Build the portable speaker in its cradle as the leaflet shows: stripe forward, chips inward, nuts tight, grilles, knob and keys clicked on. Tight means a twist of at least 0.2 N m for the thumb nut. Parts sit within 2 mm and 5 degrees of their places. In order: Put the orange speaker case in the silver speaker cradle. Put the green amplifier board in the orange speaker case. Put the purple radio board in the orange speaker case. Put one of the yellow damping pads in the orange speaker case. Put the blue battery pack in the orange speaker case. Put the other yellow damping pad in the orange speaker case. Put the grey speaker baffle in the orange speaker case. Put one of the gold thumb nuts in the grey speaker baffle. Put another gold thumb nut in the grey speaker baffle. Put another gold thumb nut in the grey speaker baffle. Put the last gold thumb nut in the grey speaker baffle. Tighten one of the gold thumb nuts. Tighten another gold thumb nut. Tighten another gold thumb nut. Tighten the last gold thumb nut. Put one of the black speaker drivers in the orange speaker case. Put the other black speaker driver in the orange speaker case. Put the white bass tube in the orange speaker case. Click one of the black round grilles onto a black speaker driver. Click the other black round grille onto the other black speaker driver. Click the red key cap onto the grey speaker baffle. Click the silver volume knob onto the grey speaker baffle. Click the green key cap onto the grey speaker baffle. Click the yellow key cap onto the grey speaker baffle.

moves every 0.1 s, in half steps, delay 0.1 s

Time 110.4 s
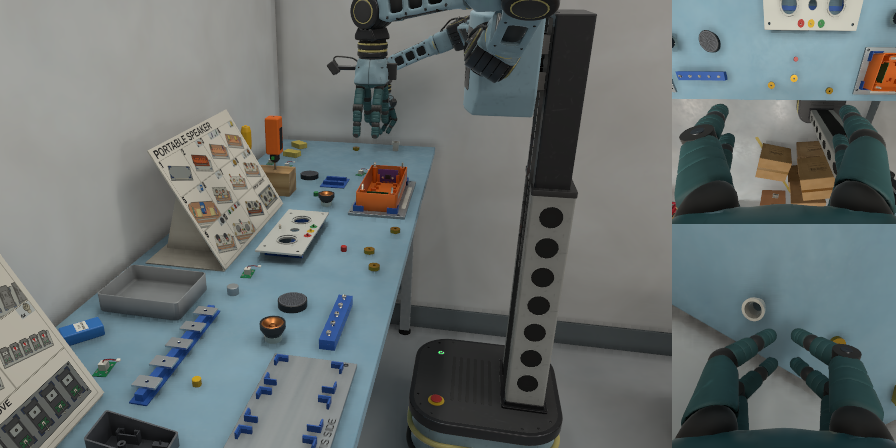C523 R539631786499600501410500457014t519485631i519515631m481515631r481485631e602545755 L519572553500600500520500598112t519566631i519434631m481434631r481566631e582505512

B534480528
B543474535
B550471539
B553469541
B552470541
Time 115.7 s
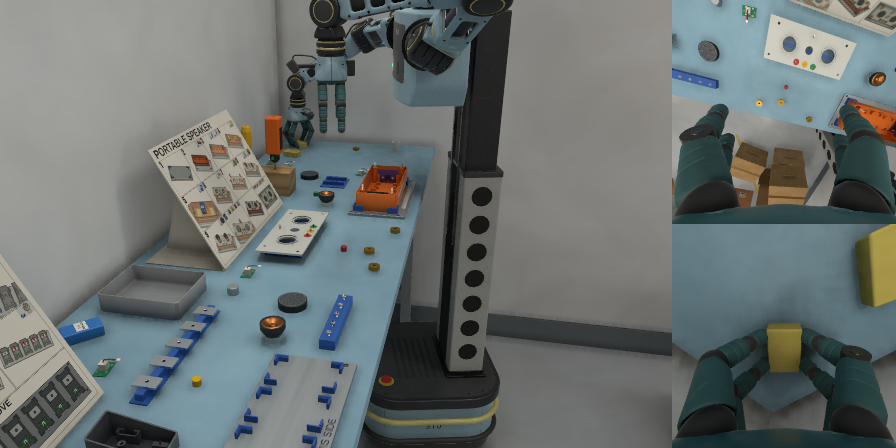C523 R462645793500600500423500436029t519478630i519523631m481523631r481478631e525549778 L498572563500600500495500600112t519566631i519434631m481434631r481566631e570505539

Rm500454471r500544471
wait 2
L500500496502498501500
L492504486502488504500e501516491
L478512466508468507500e499540478
L460526443513446510500e496568465
L444550422517424510500e486600454
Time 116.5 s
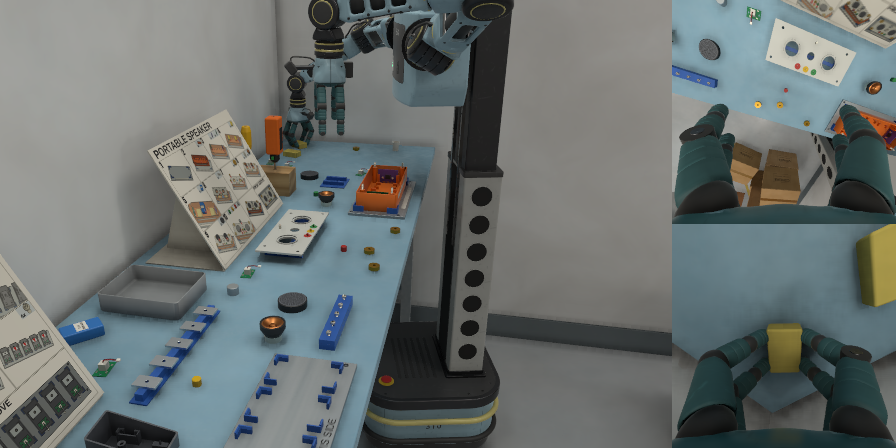C523 R462645793500600500423500436029t519478630i519523631m481523631r481478631e525549778 L496573560498600502485497599112t519566631i519434631m481434631r481566631e570507538

L430578414517410506500e464624451
L423606419515402498500e445632455
L418626434508404491500e418628465
L417630455499412486500e402608481
L421620471489426484500e396590494
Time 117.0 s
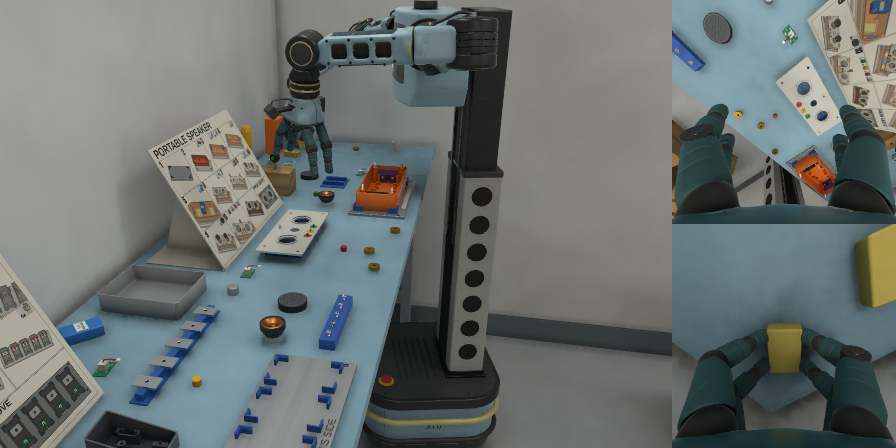C523 R462645793500600500423500436029t519478630i519523631m481523631r481478631e525549778 L481591545493599511430487571112t519566631i519434631m481434631r481566631e563530529

L433598483483442485500e404566501
L450570491481458489500e424542506
L469542493484474495500e449520504
hold
hold
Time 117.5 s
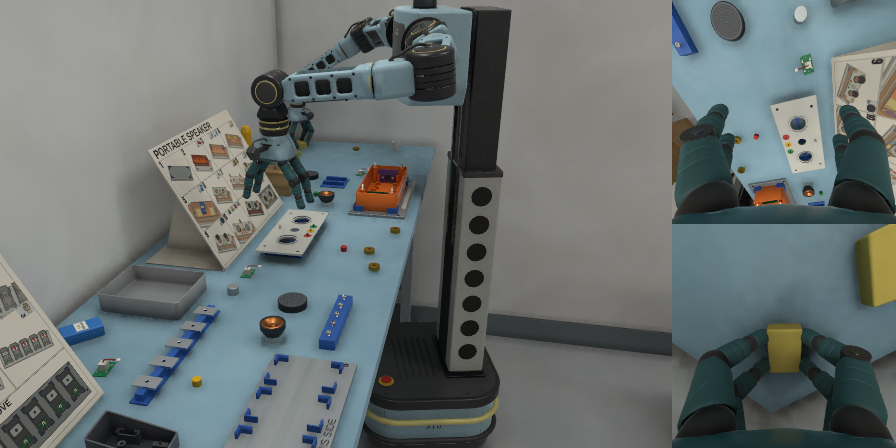C523 R462645793500600500423500436029t519478630i519523631m481523631r481478631e525548778 L470608541500600502410500544112t519566631i519434631m481434631r481566631e546543529

L500500500
hold
L500500500500500500500
R503498499
R503482499
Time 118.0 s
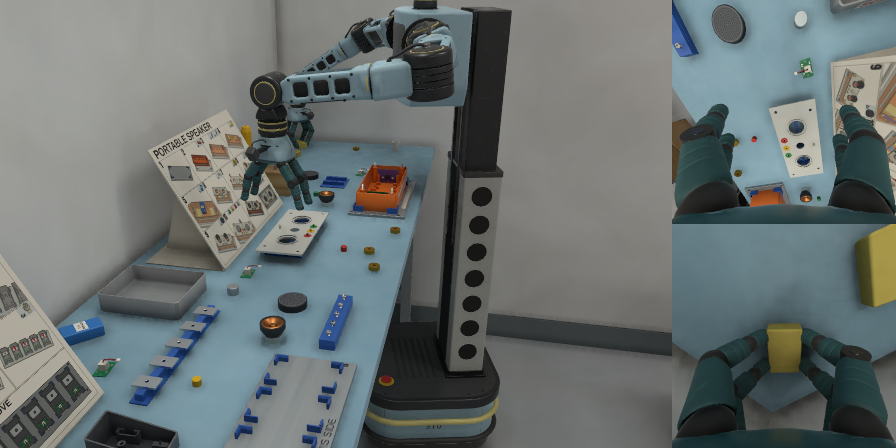C523 R462645793500600500423500436029t519478630i519523631m481523631r481478631e525549778 L469608541500600500410500543112t519566631i519434631m481434631r481566631e545543529

R505462496498498499500
R522446476494476499500
R544440447488450497500
R565438423482428499500
R576438408479416499500
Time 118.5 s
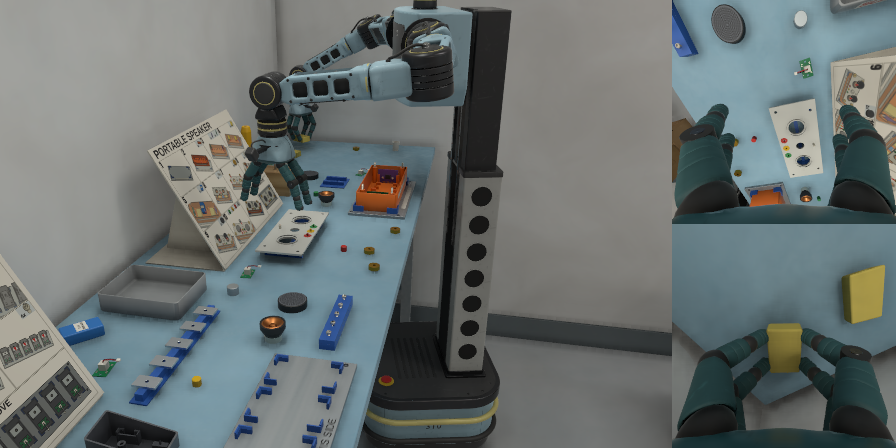C523 R466637788501600497433498425029t519478630i519523631m481523631r481478631e531546781 L469608541500600500410500543112t519566631i519434631m481434631r481566631e545543529

R582438402476410502500
R583438401475406503500
R583440401474406505500
R581440400473408507500e573488502
R574446409474418508500e566492500
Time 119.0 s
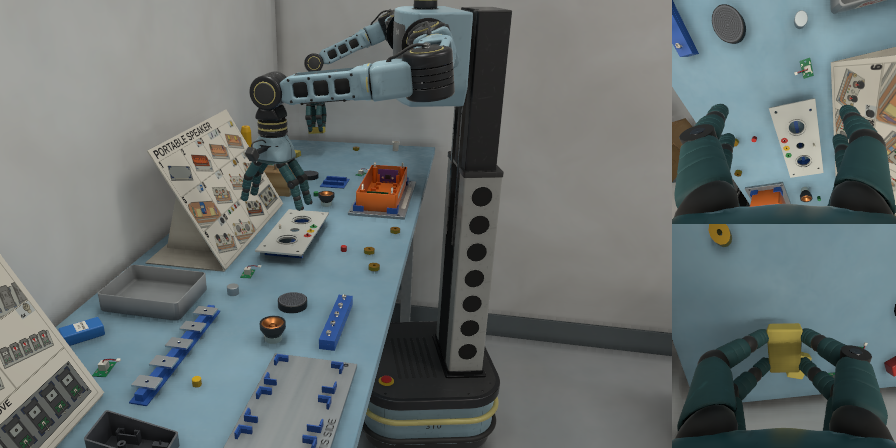C523 R482625769504599484490484402029t519478630i519523631m481523631r481478631e548540784 L469608541500600500410500543112t519566631i519434631m481434631r481566631e544543529

R563454423476430509500e553496497
R545468448482452506500e534498497
R526484472489472503500
R512494488
hold
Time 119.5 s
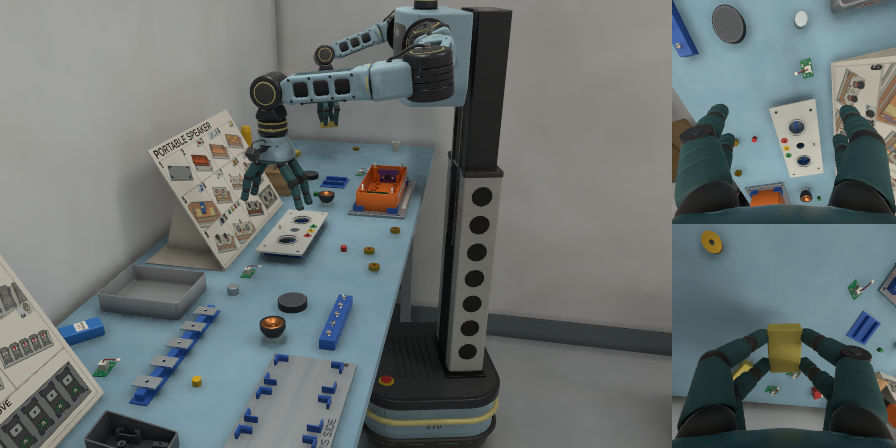C523 R492617757508596475528473408029t519478630i519523631m481523631r481478631e559539783 L469608541500600500410500543112t519566631i519434631m481434631r481566631e544543529

hold
hold
Rt500529487i500455470m500454470 B500501499
B500505497
B499512494
B499519491
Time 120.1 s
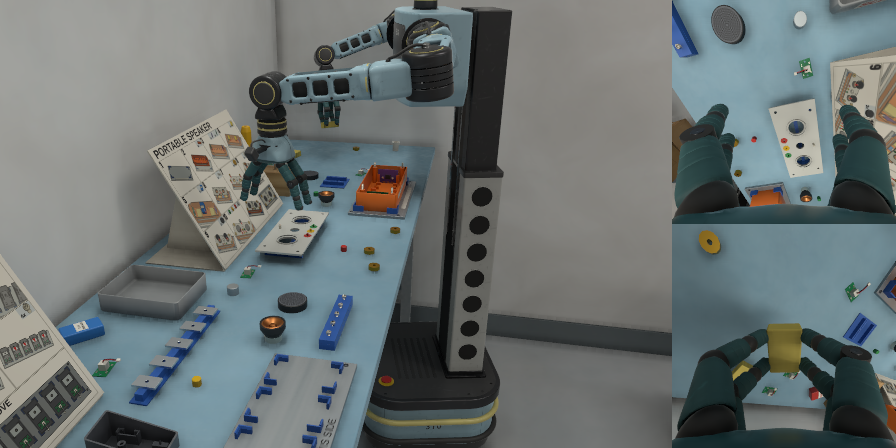C523 R492618756508596474528472408029t519478630i519523631m481523631r481478631e559539782 L469608541500600500410500543112t519566631i519434631m481434631r481566631e544543528

B499526487
B498533483
B498539480
B498544477
B498550475
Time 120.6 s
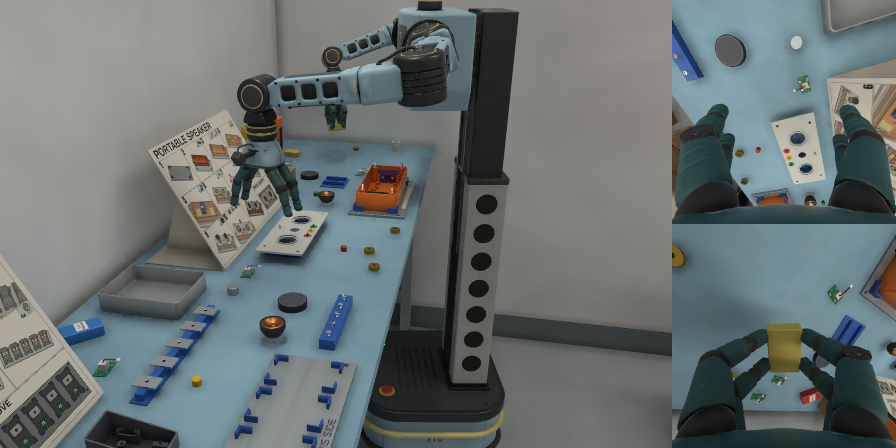C523 R499618745507596473523472407029t519478630i519523631m481523631r481478631e567539767 L464608531500600500412500548112t519566631i519434631m481434631r481566631e539543515

B498555472
B498559470
B498562468
B498564467
B497566466
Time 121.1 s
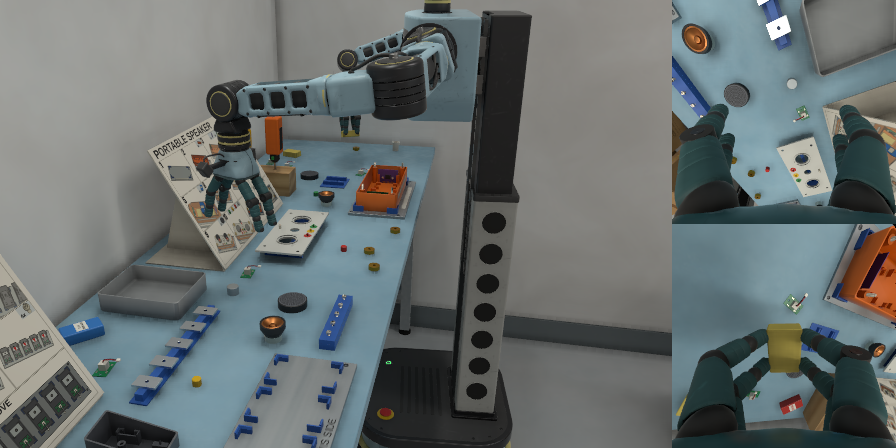C523 R511618722504596473513472405029t519478630i519523631m481523631r481478631e581539737 L453608513500600500418500557112t519566631i519434631m481434631r481566631e525543489

B497568466
B498569465
B498569465
L501500498 B498567465
B498565466
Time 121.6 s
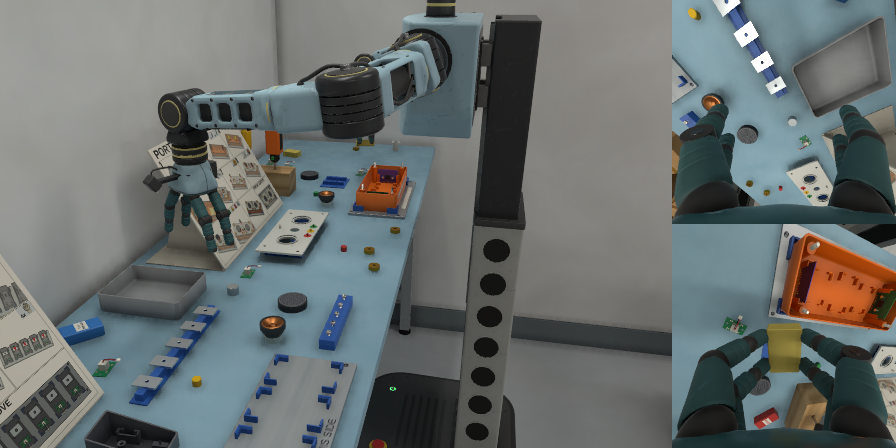C523 R522617692500596472501472404029t519478630i519523631m481523631r481478631e593539698 L437608493500600500426500567112t519566631i519434631m481434631r481566631e505543459

R502500501 B498563468
B498560470
B498556471
B498552473
B498547476
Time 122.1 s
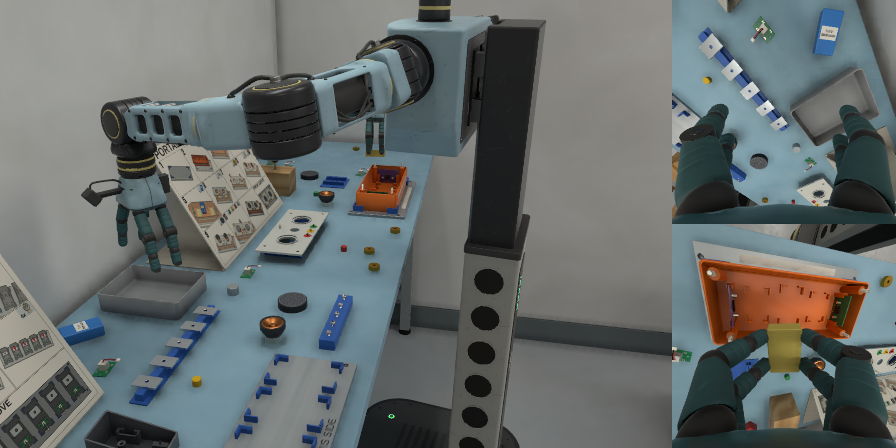C523 R528617664497596473489473404029t519478630i519523631m481523631r481478631e600539662 L420608476500600500435500576112t519566631i519434631m481434631r481566631e484543435

B498541479
B498535482
B498529485
B499522489
B499515493
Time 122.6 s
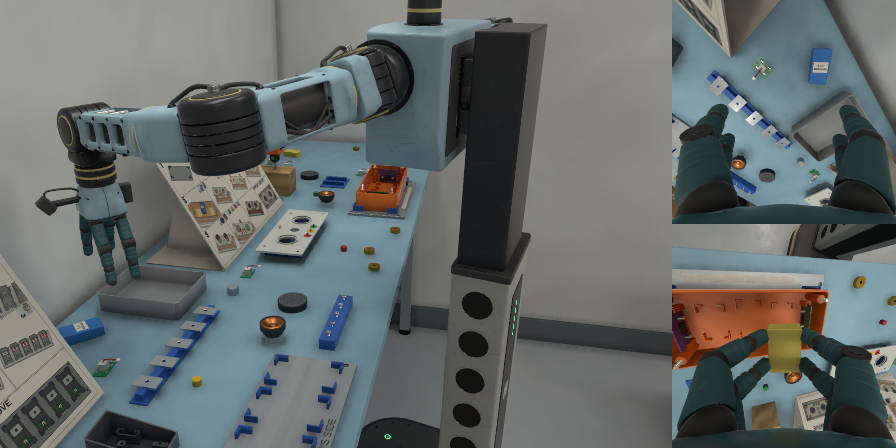C523 R530617646495596473482473406029t519478630i519523631m481523631r481478631e602539638 L408608467500600500441500580112t519566631i519434631m481434631r481566631e469543421

B499508496
hold
hold
hold
hold
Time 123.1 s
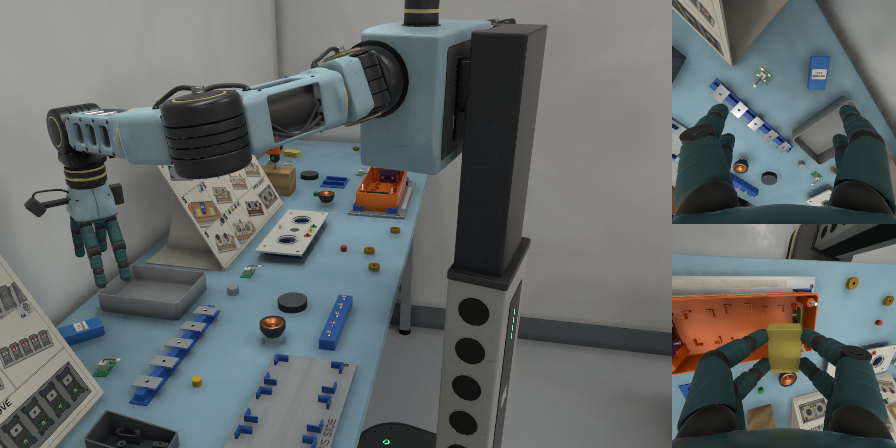C523 R531617642495596473480472406029t519478630i519523631m481523631r481478631e602539633 L406608465500600500442500581112t519566631i519434631m481434631r481566631e466543418

hold
R500526493 L487518502t500494500i500506500m500506500r500494500
R498556487 L474538508t500488500i500512500m500512500r500488500
R498580485 L454566514t500488500i500512500m500512500r500488500
R498584485 L440586518t500489500i500511500m500511500r500489500
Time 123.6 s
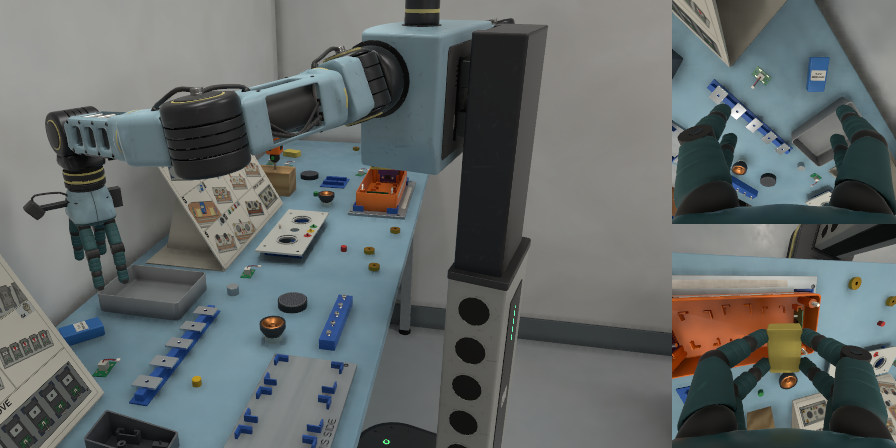C523 R530621642495596473480472406029t519478630i519523631m481523631r481478631e601539634 L405610466500600500442500581105t519560631i519439631m481439631r481561631e465544420

R500562488 L432598520t500489500i500511500m500511500r500489500
L432600520t500489500i500511500m500511500r500489500
L441590516t500489500i500511500m500511500r500489500
L452572513t500489500i500511500m500511500r500489500
L470546508t500496500i500510500m500510500r500490500
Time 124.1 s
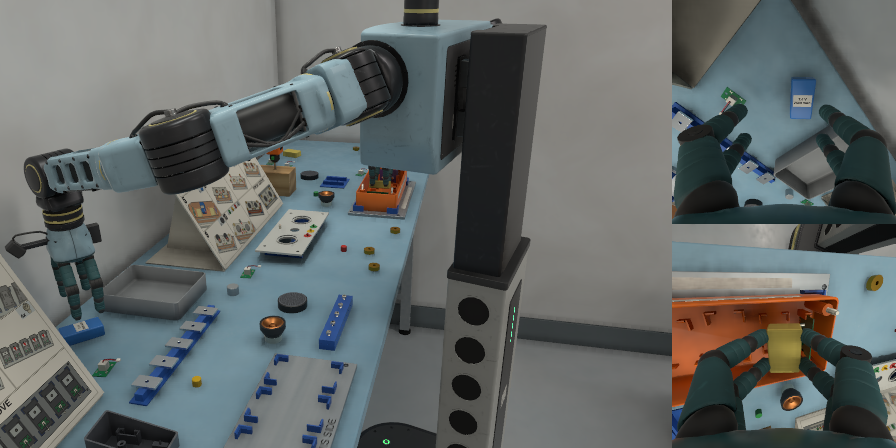C523 R530632640495596473480472406029t519478630i519523631m481523631r481478631e597540637 L392629470502600500442501581071t519543631i519455631m481455631r481545631e455553432

L484524504t500496500i500504500m500504500r500496500
Lt500499500
Lt500493499i500508499m500508499r500492499
Lt500499500i500501500m500501500r500499500
Lt500493499i500511499m500511499r500489499
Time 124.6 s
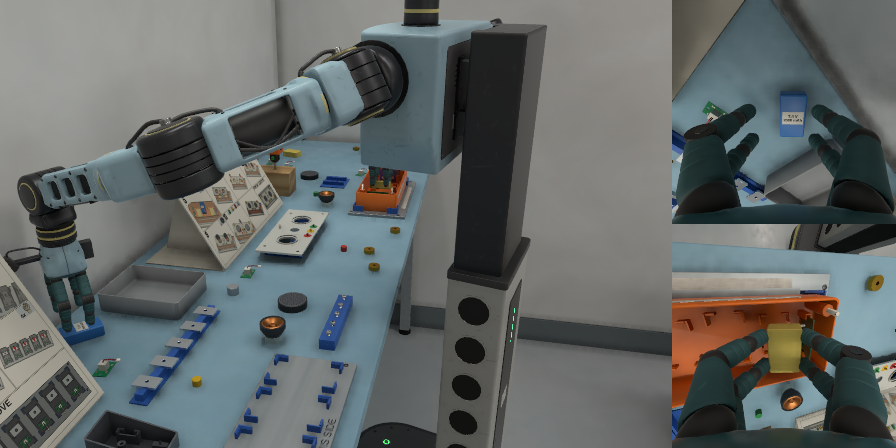C523 R530632640495596473480472406029t519478630i519523631m481523631r481478631e597540637 L388635471500600500442500581055t519535631i519464631m481464631r481536631e452556437

R500510500 L501508505t500502500i500498500m500498500r500502500
R500528504499498497500 L501524517i500498500m500498500r500502500
R500536507498498496500 L503538523
R501528505 L501544522
R501518503 L502542513
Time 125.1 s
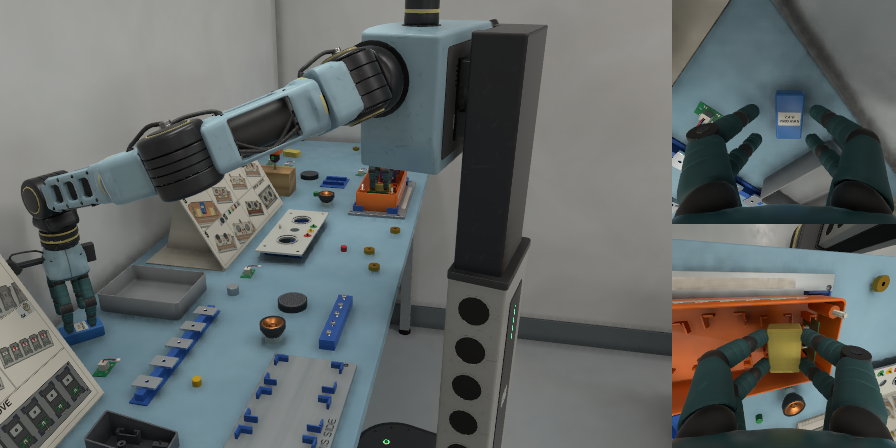C523 R530636640496596472481472406029t519478630i519523631m481523631r481478631e594541638 L388638473500600500442500581052t519535631i519466631m481466631r481534631e451558439

R500514500 L501536505
R501516498 L503528502
R501520498
R503518499
hold
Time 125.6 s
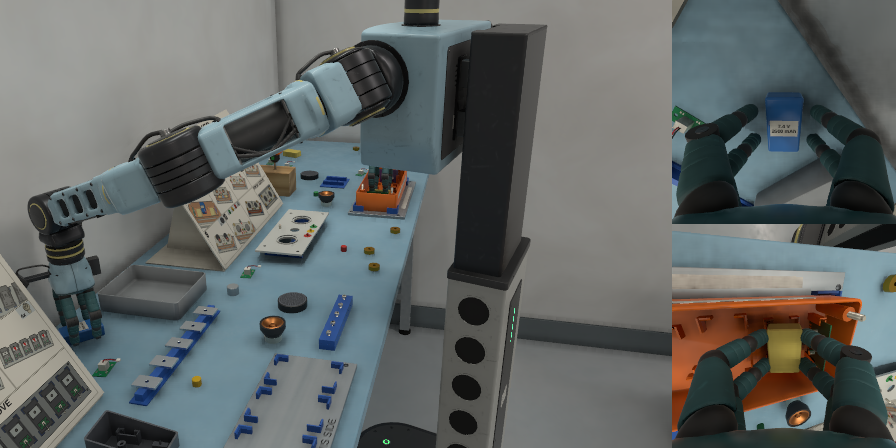C523 R530639641496596472481472406029t519478630i519523631m481523631r481478631e592542639 L388645475500600500442500581053t519535631i519465631m481465631r481535631e451561442

hold
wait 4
R502500501 L503498499
hold
hold
Rt500528487m500454469r500544470
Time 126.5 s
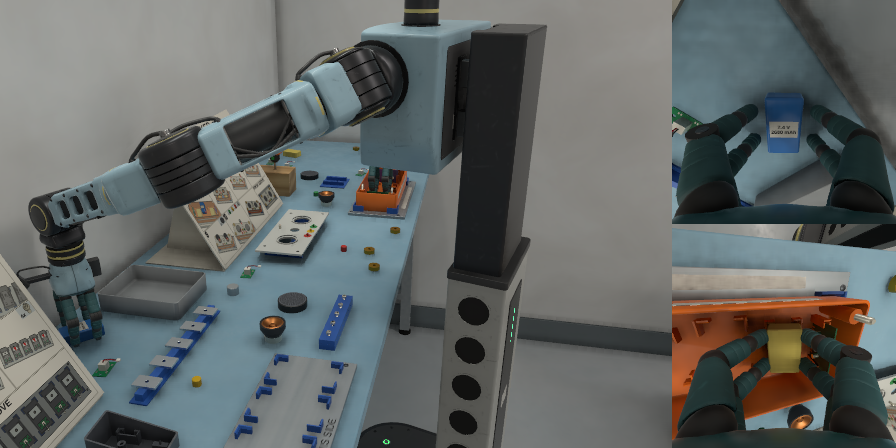C523 R530641641496596472481472406029t519478630i519523631m481523631r481478631e591542640 L388645475500600500442500581053t519535631i519465631m481465631r481535631e451561442

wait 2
Lt500495500i500505500m500505500r500495500
hold
Lt500495500i500505500m500505500r500495500
Lt500495500i500505500m500505500r500495500
Lt500495500i500505500m500505500r500495500
Lt500495500i500505500m500505500r500495500
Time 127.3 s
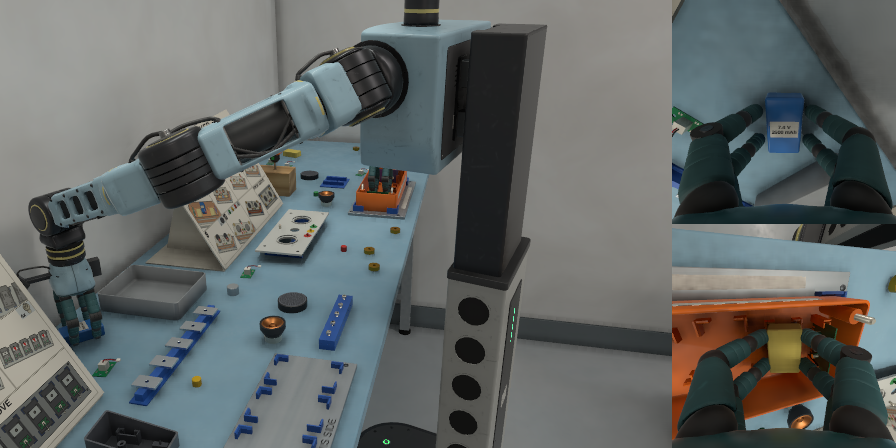C523 R530641641496596472481472406029t519478630i519523631m481523631r481478631e591542640 L388645474500600500442500581041t519529631i519471631m481471631r481529631e451561442

Lt500495500i500505500m500505500r500495500
Lt500500501i500505500m500505500r500495500
Lt500495499i500509498m500509498r500491498
Lt500482493i500528489m500528489r500473489
Lt500470486i500542476m500542476r500457476
Lt500467484i500546471m500546471r500454471
Lt500469485
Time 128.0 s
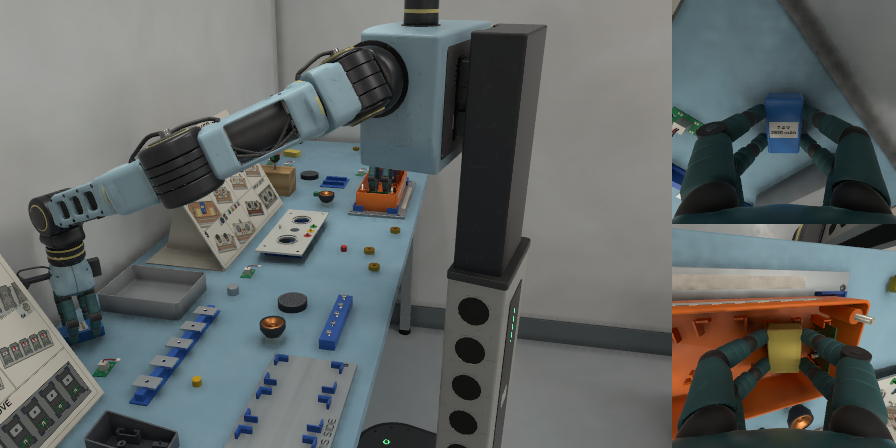C523 R530641641496596472481472406029t519478630i519523631m481523631r481478631e591542640 L388645474500600500442500581031t519523630i519476631m481476631r481523631e451561442

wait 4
Rt500515495i500473489m500473489r500526489 L503474499
Rt500501500i500501500m500500499r500500501 L508450502499502502500
Rt500498500i500502500m500502500r500498500 L529426518499512502500
R503496499t500496500i500504500m500504500r500496500 L556418536500522500500
R503474499t500493500i500505500m500505500r500492499 L585434556500534500500
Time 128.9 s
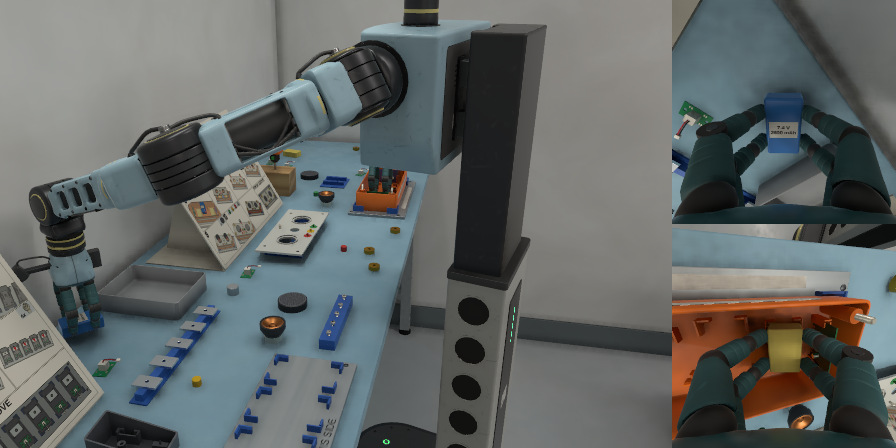C523 R530641641496596472481472406033t519477630i519526631m481526631r481477631e591542640 L389639475499600500443500582031t519523630i519476631m481476631r481523631e452558439

R501448498t500492501i500505500m500506500r500492500 L608458569501544498500
R496420500501502498500t500495501m500504500r500495500 L622480580501550498500
R482406503504508498500i500502500m500502500 L627490584501552498500
R449420511511522493500 L629494585501552498500e501498498
R410446521519538488500 L631494586501554498500e495502509
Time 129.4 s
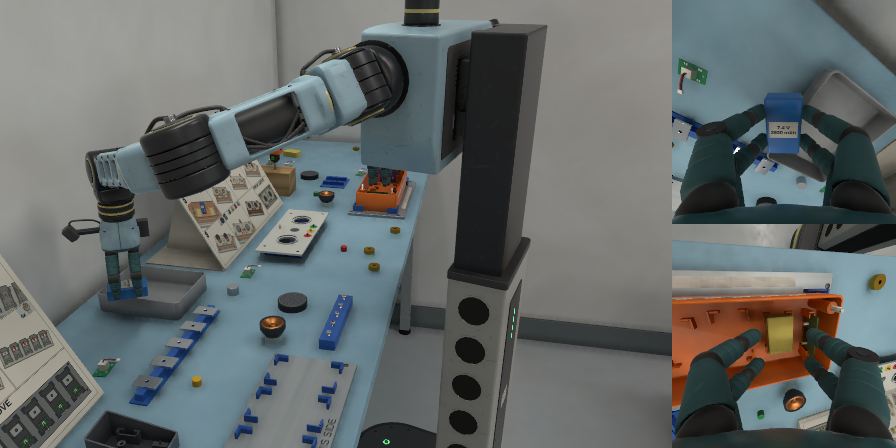C523 R529630641496596473479473406046t519469631i519531631m481531631r481469631e595540637 L409631489498600500469500595031t519523630i519476631m481476631r481523631e455554431

R380472528523550486500 L631494586499554497500e490508517
R365488531526556488500 L630494587500554496500e483512527
R362502531528556489500 L630494587500554496500
R368514530528554491500e370518529 L631492586501554498500
R393534522524546496500e386516518 L632492584501554498500
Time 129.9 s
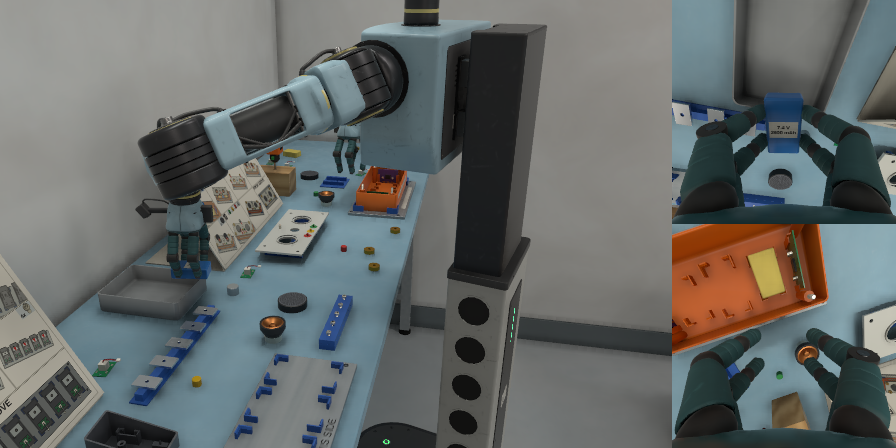C523 R507624647499599488449489415046t519469631i519531631m481531631r481469631e579543644 L434630507499600500505500600031t519523630i519476631m481476631r481523631e453556435

R423548515519534500500 L628494582501552498500
R457540509 L614494574501546498500
R482524503 L596494562501538498500
L564496541501526498500
R499502497
